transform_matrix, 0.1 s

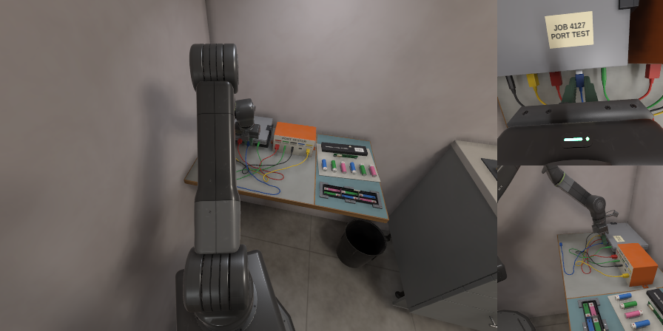R 678 -228 857, 24 -13 -96, -48 -88 0, 15. Camera -89 -22 1516, 67 -18 -72, -26 -97 0
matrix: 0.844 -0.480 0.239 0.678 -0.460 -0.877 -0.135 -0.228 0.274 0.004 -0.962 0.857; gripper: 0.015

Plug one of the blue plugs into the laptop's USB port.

matrix: 0.843 -0.480 0.241 0.686 -0.461 -0.877 -0.135 -0.232 0.277 0.003 -0.961 0.857; gripper: 0.000
